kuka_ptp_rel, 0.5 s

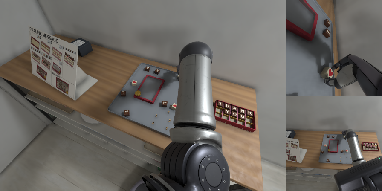R joints 119 52 -39 65 -91 25 65, 373 -675 831, -6 -24 -97, 92 -38 4, 15, tips 12 18 105, 12 55 106, 6 37 61, -8 34 54. Torso joints 759. Base. Head -46 52. Camera 103 -57 1425, 43 -44 -78, -72 -70 0

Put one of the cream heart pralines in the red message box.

PTP_REL {A1 5.38, A2 -4.19, A3 -7.20, A4 3.59, A5 -1.80, A6 2.33, A7 4.45}
GRIP(0.1)
SET_thumb({thumb_x 1.2, thumb_y 3.3, thumb_z -0.9})
SET_middle({middle_x 0.0, middle_y 0.1, middle_z -1.6})
SET_ring({ring_x 0.0, ring_y 0.1, ring_z -2.9})
